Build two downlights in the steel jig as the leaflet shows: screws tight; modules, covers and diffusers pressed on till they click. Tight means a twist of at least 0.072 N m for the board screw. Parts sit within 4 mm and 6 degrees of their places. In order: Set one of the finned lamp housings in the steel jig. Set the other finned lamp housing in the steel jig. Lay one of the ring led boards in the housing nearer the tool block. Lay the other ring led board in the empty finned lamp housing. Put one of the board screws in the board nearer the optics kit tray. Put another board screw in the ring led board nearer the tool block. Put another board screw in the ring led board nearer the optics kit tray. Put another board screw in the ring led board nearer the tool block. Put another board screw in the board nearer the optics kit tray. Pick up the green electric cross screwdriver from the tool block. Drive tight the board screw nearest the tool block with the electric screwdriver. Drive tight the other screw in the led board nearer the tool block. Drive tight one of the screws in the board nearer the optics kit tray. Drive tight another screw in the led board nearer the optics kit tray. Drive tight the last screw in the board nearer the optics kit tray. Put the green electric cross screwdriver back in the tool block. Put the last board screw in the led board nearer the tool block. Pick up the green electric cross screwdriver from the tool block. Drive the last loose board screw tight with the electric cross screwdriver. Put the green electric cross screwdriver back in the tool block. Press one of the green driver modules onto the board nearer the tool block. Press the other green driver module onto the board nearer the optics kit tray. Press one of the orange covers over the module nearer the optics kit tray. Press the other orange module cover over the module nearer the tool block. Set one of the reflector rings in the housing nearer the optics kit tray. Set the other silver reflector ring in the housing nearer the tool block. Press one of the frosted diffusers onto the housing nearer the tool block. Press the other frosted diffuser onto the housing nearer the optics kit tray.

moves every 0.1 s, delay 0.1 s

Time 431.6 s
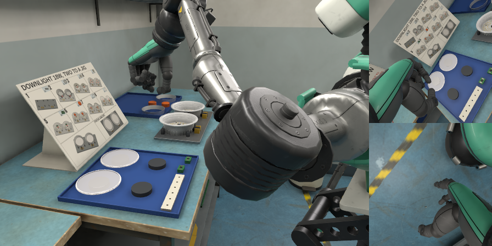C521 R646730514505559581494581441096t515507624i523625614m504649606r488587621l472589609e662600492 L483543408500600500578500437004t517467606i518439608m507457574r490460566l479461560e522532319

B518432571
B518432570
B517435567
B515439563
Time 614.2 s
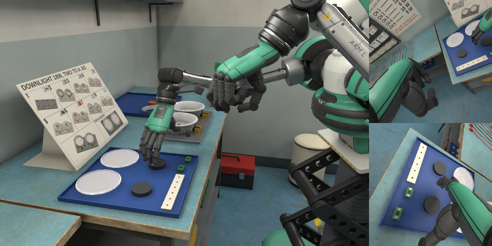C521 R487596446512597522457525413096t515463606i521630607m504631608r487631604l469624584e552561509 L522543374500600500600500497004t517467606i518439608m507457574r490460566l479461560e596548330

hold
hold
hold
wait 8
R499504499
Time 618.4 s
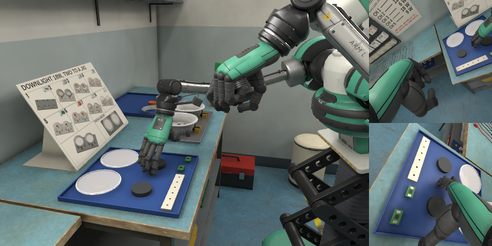C521 R486605444512597522457525413096t515463606i521630607m504631608r487631604l469624584e553564507 L522543374500600500600500497004t517467606i518439608m507457574r490460566l479461560e596548330

hold
hold
hold
hold
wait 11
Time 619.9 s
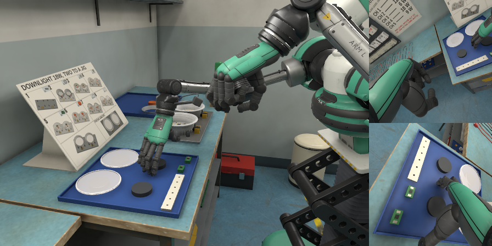C521 R486605444512597522457525413096t515463606i521630607m504631608r487631604l469624584e553564507 L522543374500600500600500497004t517467606i518439608m507457574r490460566l479461560e596548330

hold
hold
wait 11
R500501500
R500502500
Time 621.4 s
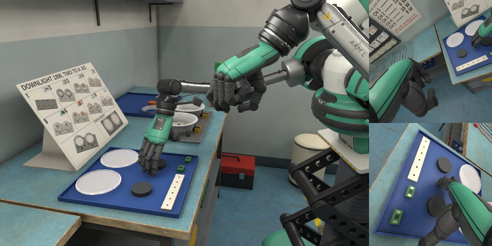C521 R486605444512597522457525413096t515463606i521630607m504631608r487631604l469624584e553564507 L522543374500600500600500497004t517467606i518439608m507457574r490460566l479461560e596548330

hold
hold
hold
hold
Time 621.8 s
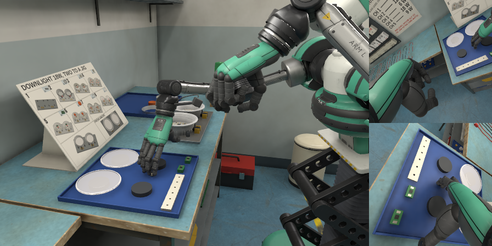C521 R486605444512597522457525413096t515463606i521630607m504631608r487631604l469624584e553564507 L522543374500600500600500497004t517467606i518439608m507457574r490460566l479461560e596548330

R500500500
R500501500
hold
hold
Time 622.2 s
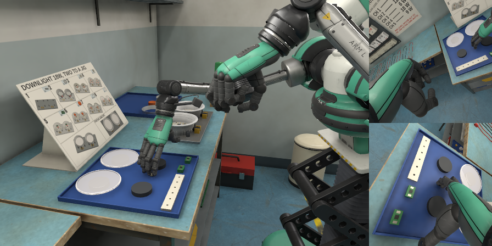C521 R486605444512597522457525413096t515463606i521630607m504631608r487631604l469624584e553564507 L522543374500600500600500497004t517467606i518439608m507457574r490460566l479461560e596548330

hold
hold
hold
R500501501
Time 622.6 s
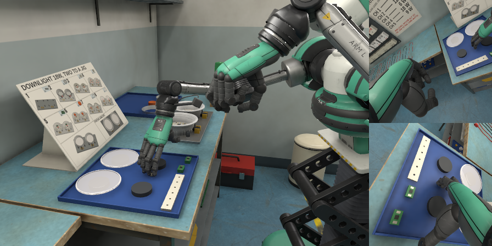C521 R486605444511597522457524413096t515463606i521630607m504631608r487631604l469624584e553564507 L522543374500600500600500497004t517467606i518439608m507457574r490460566l479461560e596548330

hold
hold
hold
R501500501
Ri499500500
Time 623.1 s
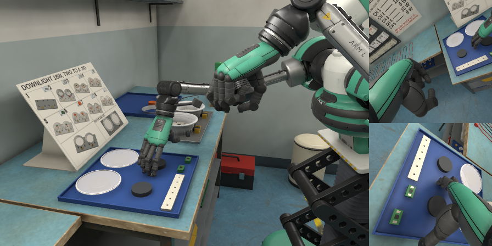C521 R486606445511597521457524413096t515463606i522630607m504631608r487631604l469624584e553564507 L522543374500600500600500497004t517467606i518439608m507457574r490460566l479461560e596548330

R502499502
R502499503m500499500
R502500503
R501501503
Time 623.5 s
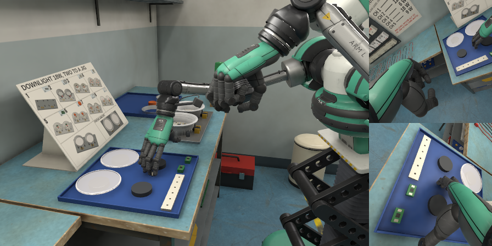C521 R486606445511597522457524413096t515463606i521630607m504631608r487631604l469624584e553565508 L522543374500600500600500497004t517467606i518439608m507457574r490460566l479461560e596548330

R501501503
R501501503
R502501502
R502501502
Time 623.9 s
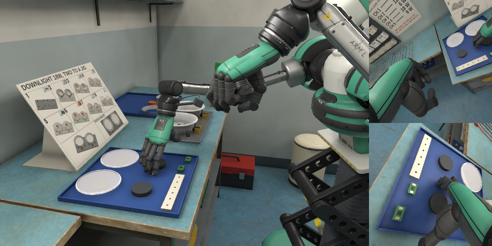C521 R487606446511597521457524413096t515463606i521631606m504630608r487631604l469624584e554565510 L522543374500600500600500497004t517467606i518439608m507457574r490460566l479461560e596548330

Rm501500500
R500501501i499498501
hold
hold
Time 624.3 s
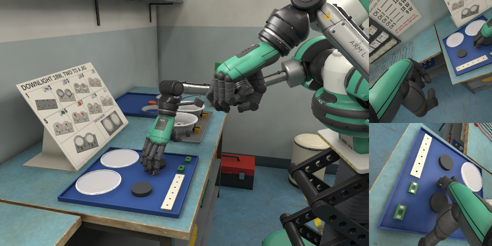C521 R487606447511597521457524413096t515463606i521631606m504630608r487631604l469624584e554566510 L522543374500600500600500497004t517467606i518439608m507457574r490460566l479461560e596548330

Rm501500501
Ri499498502
R501501501
R501501502i499498502
R501501502
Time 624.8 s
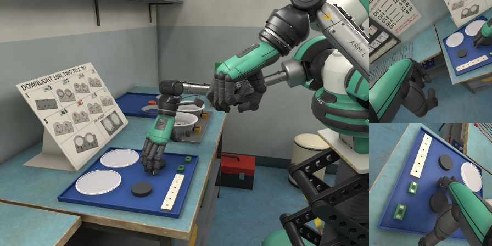C521 R487606447511597521457524413096t515463606i521630607m504630608r487631604l469624584e554566511 L522543374500600500600500497004t517467606i518439608m507457574r490460566l479461560e596548330

R501501503i500497502
R501501502
hold
hold
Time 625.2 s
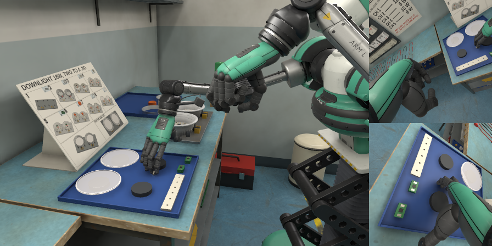C521 R487606448511597521457524413096t515463606i521630607m505631608r487631604l469624584e554566511 L522543374500600500600500497004t517467606i518439608m507457574r490460566l479461560e596548330

Rm499500500
R501501501i500497501
R501500501
hold
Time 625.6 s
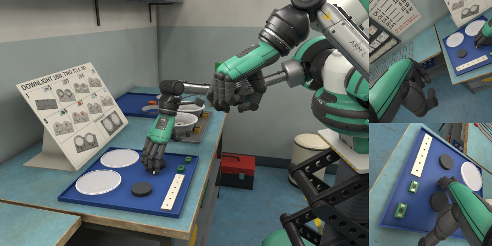C521 R487606448511597521457524413096t515463606i521629607m504630608r487631604l469624584e554566511 L522543374500600500600500497004t517467606i518439608m507457574r490460566l479461560e596548330

R500499500e500495502
R500498500
R500497501i501500501
R501496502500500500500i501502500
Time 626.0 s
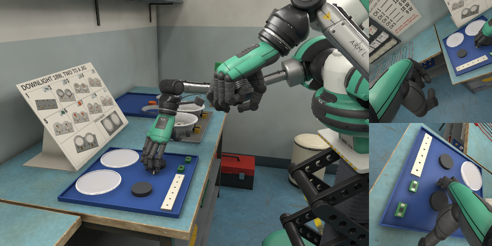C521 R487605448512597522457524413096t515463606i521627608m504631608r487631604l469624584e554565512 L522543374500600500600500497004t517467606i518439608m507457574r490460566l479461560e596548330

R502494503i500502499
R502491503
R502487503
R502484503
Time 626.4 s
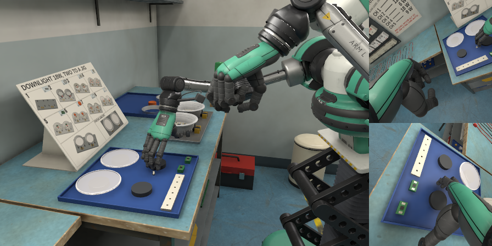C521 R488603449511597521457524413096t515463606i521629607m504631608r487631604l469624584e554565513 L522543374500600500600500497004t517467606i518439608m507457574r490460566l479461560e596548330

R502485503
R501487502
R500489501
R500493500
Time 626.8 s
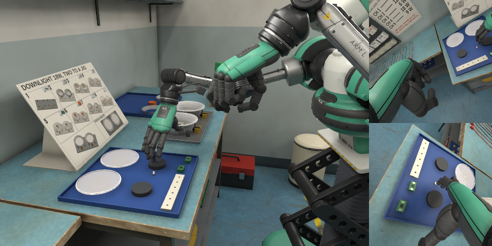C521 R488598450511597521457524413096t515463606i521629607m504631608r487631604l469624584e553563514 L522543374500600500600500497004t517467606i518439608m507457574r490460566l479461560e596548330

hold
hold
R504489506499501501500
R509477514497501502500
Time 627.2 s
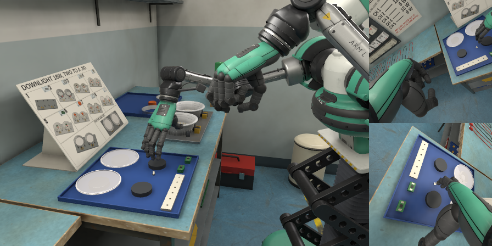C521 R489596450511597521457524413096t515463606i521629607m504631608r487631604l469624584e553562514 L522543374500600500600500497004t517467606i518439608m507457574r490460566l479461560e596548330

R513466522496502502500
R516461528496502502500
R519458532495502502500
R521459534495502502500
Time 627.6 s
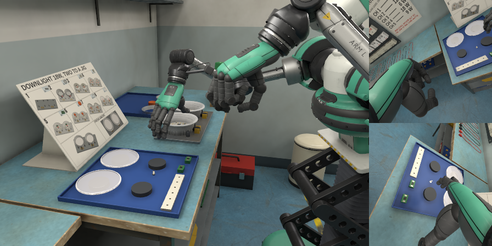C521 R494581460508598516454517413096t515463606i521629607m504631608r487631604l469624584e555563525 L522543374500600500600500497004t517467606i518439608m507457574r490460566l479461560e596548330

R522461537496502502500
R524464539497502501500
R525467541497502501500
R526469542497502501500
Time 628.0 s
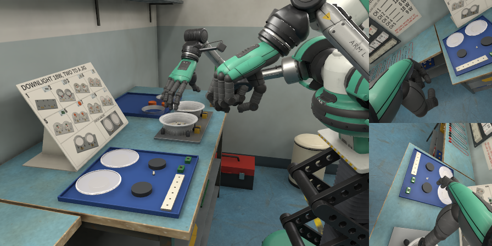C521 R503566475505599509451510414096t515463606i521629607m504631608r487631604l469624584e559562539 L522543374500600500600500497004t517467606i518439608m507457574r490460566l479461560e596548330

R526473544497502501500e520495534
R527476545497502500500e523493535
R528477546498502500500e528488539
R529479546498501500500e531487538
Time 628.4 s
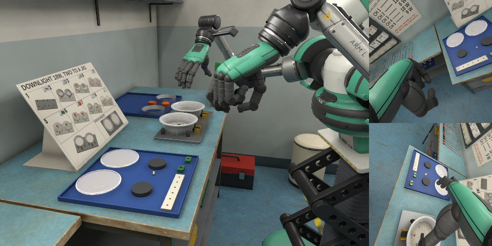C521 R514555493503600505448505415096t515463606i521629607m504631608r487631604l469624584e568561554 L522543374500600500600500497004t517467606i518439608m507457574r490460566l479461560e596548330

R528480546498501501500
R528480546498501500500
R527480545498502500500
R526481543498502500500e539483527
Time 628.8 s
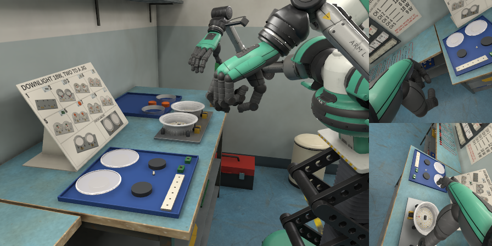C521 R526547512501600502446502416096t515463606i521629607m504631608r487631604l469624584e581556568 L522543374500600500600500497004t517467606i518439608m507457574r490460566l479461560e596548330

R522485536498501500500e537482523
R517488527e528487515
R509494514499500500500
hold
